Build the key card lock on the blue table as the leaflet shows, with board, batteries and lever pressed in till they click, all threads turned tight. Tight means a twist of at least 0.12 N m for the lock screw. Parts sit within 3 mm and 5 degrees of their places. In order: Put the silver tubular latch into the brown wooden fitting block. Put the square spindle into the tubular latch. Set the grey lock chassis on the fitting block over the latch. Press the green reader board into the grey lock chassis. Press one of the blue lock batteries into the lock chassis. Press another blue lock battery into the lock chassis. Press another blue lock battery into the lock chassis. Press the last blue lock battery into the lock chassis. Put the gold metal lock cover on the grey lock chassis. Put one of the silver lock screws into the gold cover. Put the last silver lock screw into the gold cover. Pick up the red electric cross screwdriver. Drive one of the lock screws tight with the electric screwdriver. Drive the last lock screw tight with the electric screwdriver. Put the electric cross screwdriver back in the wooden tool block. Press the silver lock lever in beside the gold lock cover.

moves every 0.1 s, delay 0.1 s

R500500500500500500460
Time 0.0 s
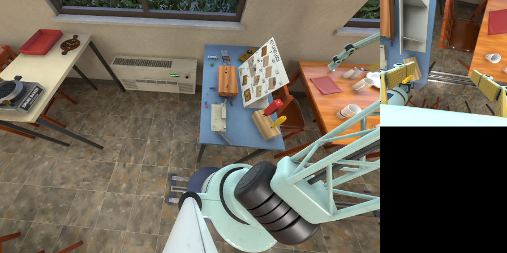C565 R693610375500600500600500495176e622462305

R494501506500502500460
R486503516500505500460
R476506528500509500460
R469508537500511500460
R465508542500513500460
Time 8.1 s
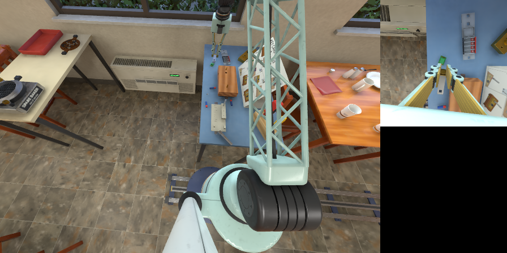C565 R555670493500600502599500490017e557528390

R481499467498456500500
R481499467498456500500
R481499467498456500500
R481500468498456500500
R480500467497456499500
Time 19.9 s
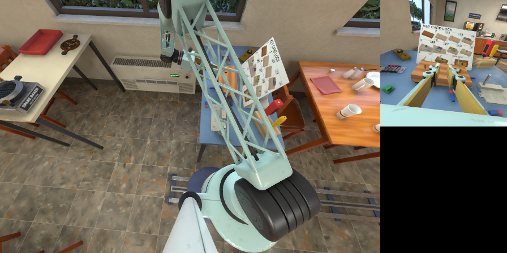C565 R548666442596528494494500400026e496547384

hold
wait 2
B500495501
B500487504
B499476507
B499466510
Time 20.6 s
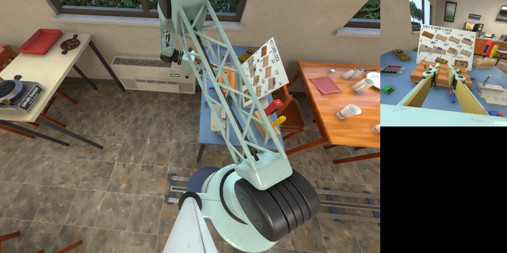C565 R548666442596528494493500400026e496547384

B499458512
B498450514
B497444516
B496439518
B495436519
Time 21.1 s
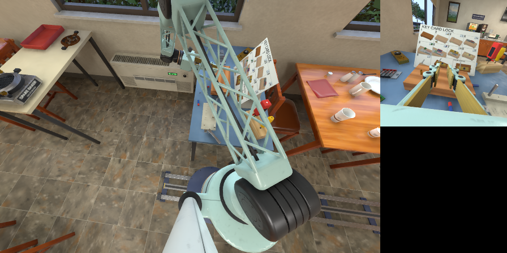C565 R548666442596528494493500400026e498547383

B495434520
B494433520
B492434519
B491437518
B492441517
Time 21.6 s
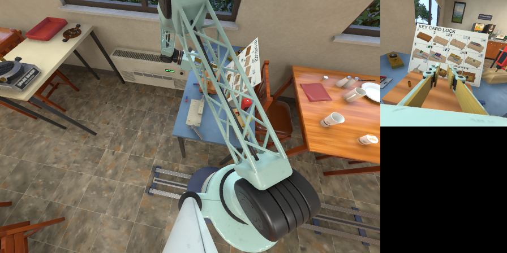C565 R548666442596528494493500400026e496547384

B492447516
B492453514
B493461512
B494470509
B496479506
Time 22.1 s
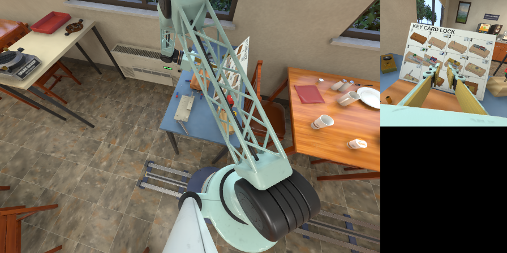C565 R548666442596528494494500400026e496547384

B498489503
hold
hold
hold
hold
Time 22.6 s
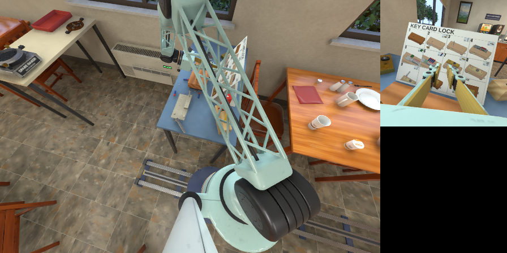C565 R548666442596528494494500400026e496547384

hold
hold
R492499492501501507495
R483499484501502515500
R475495476502503522500
R471497473502504527500
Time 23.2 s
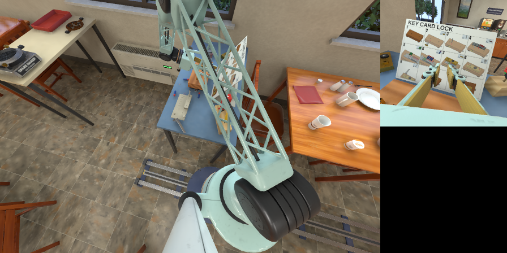C565 R545666439593536493492500400023e496540381

R469497471503505530500
R467496470503506531500
R466497469503507532500
R465496468504507534500
R465495467505506535500
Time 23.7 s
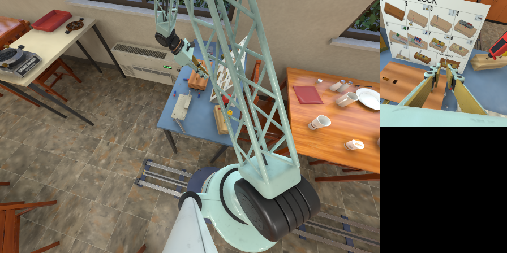C565 R529665424566575492487501401021e504507365

R463495466505506536500
R464497467504506534500
R468502472504506531500
R475506478503505526500
R486509487502503517500
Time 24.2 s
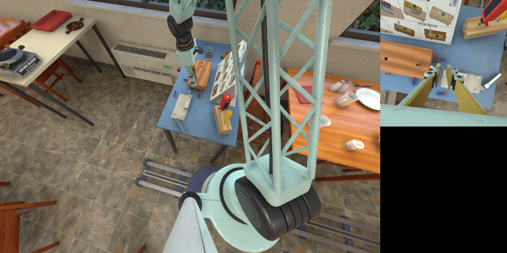C565 R511664407517599498478502402021e520481348

R494510495500502510500
R497509498
R499506499499501503500
hold
hold
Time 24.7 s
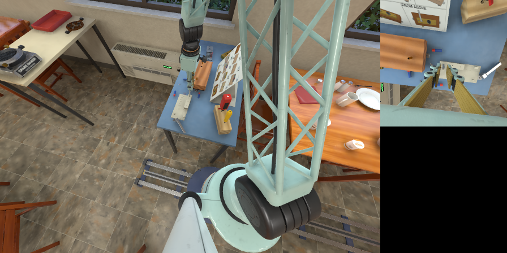C565 R507668403500600500475500403021e525480349

hold
hold
hold
R496510500
R493519501
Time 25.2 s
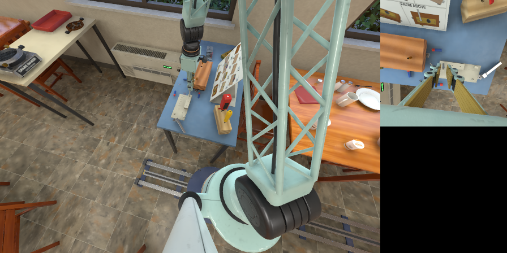C565 R506668403500600500475500403021e525480349

R494523501
R497519500
R499514500
R500510501
R501506500
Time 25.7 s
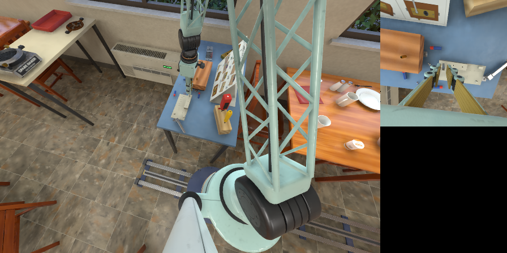C565 R504678403500600499475499403021e521487354

R500503500
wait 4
R500500500500500500480
hold
hold
hold
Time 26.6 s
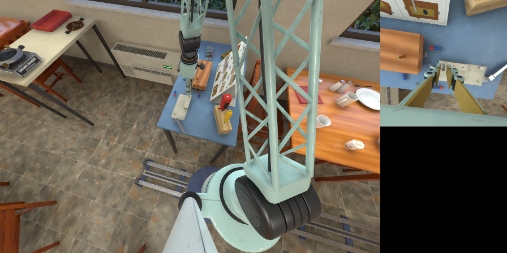C565 R504679403500600500475500403021e521488356

hold
hold
hold
hold
R500494500
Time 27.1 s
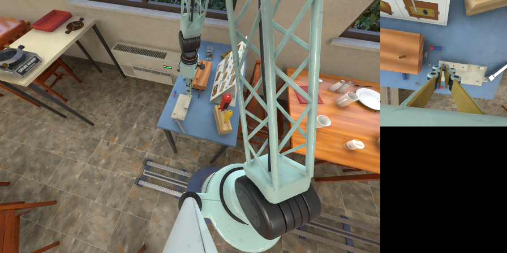C565 R504679403500600500475500403007e521488356

R500485500
R501473500
R500465500
R502458504
R504455512
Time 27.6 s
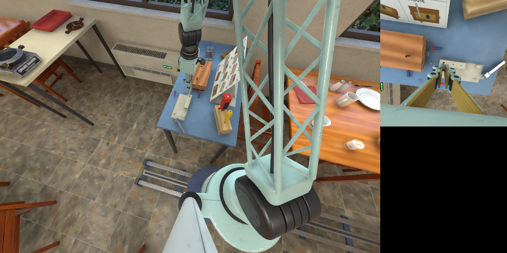C565 R504669403499600500475500403007e523481349

R509462526
R514476540
R517490550
R519498554
R519501554
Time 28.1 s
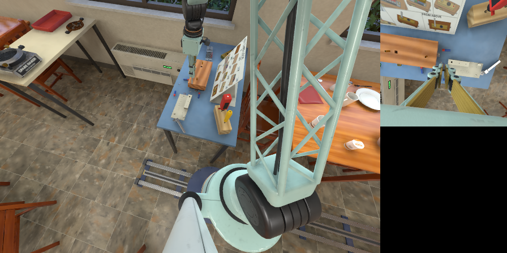C565 R510653418499600498475498403007e530477347

R519502554
R519501553
R519501553
R519502553
R518503554
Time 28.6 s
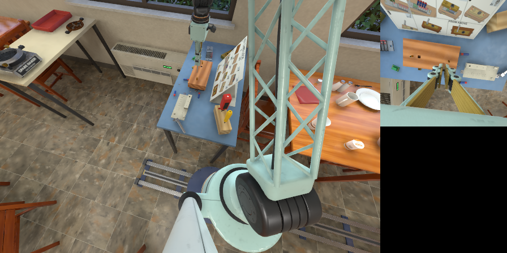C565 R520653448499600498475498403007e538492364

R518506551
R516512546
R512517535
R507518520503501499500
R503514508
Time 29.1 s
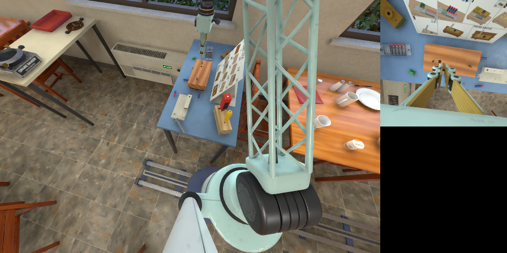C565 R527657469499600497475497403007e541506375

R501509502
R500505501
hold
hold
hold
hold
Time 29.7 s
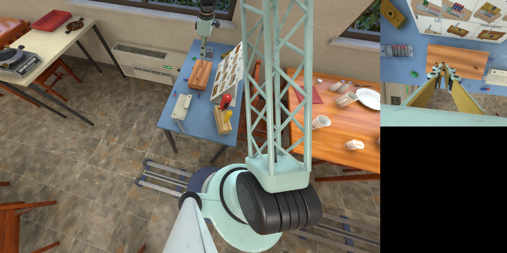C565 R528661472500600500474500403007e541508377

hold
R499505501
R499509501
R499513501
R500512500
R500510500
R500508500
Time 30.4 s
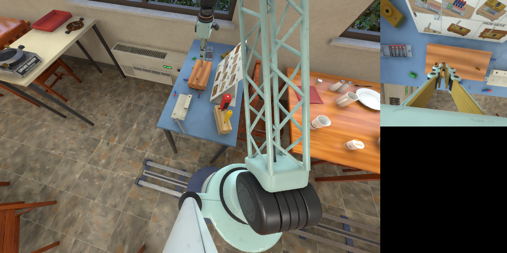C565 R528666472500600500474500403007e541511379

R500506500
R500505500
R500503500
R500501500
hold
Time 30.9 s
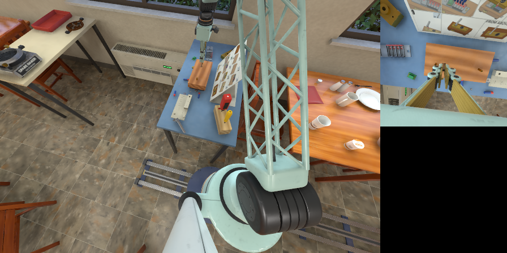C565 R528669472500600500474500403007e541512380

hold
R500507500
R500514500
R500515500
R500509499
R500504499
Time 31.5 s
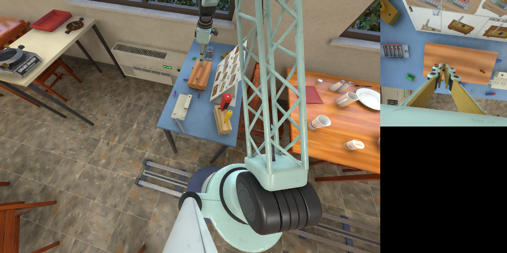C565 R528673472500600499474499403007e541515381

hold
hold
R500502500500499500510
hold
hold
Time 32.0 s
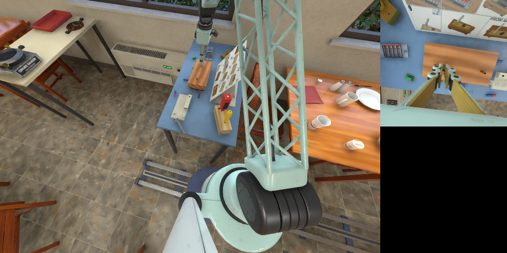C565 R528674472500600500475500403007e540515381

hold
hold
hold
R500494500
R500484500
R501476502500499500500
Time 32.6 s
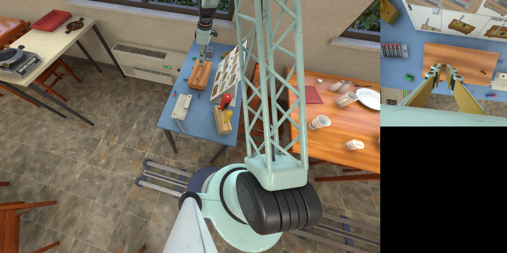C565 R528674472500600500475500403017e540515381

R502475506500495500500
R506485515499485500500
R512499528499472500500
R516512538499463500500
R517515541500460500500
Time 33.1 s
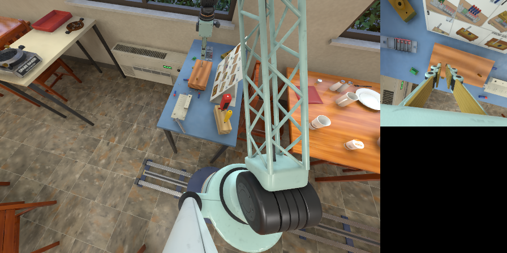C565 R530665478500600500496500400017e542515382

R517513540501460501500
R517513540502460501500
R517514541502460500500
R517514540502460500500
R517514541502460500500
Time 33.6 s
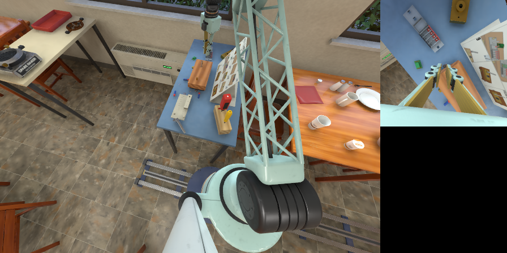C565 R539672499500600498563499423017e548538394

R516516538502462500500
R513518534503467500500
R512519530503471500500
R509518522502480500500
R505518513502489500500
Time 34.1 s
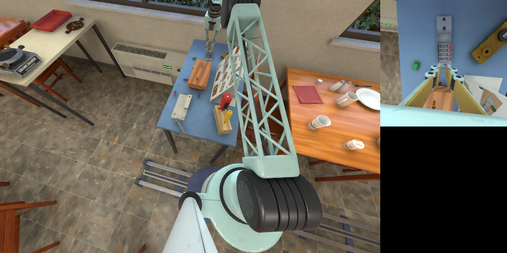C565 R546679517500600499597500476017e552568403

R502514506502495500500
R501508503502497500500
hold
R500502501
hold
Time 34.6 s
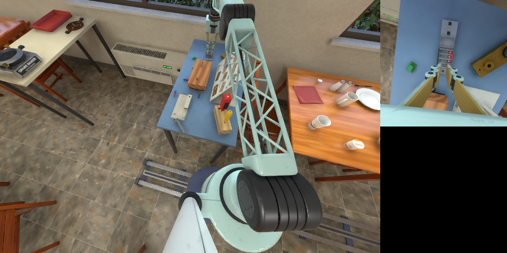C565 R548685520500600500599500487017e553578404

hold
hold
hold
R500504495500500500540
R499509490500500500540
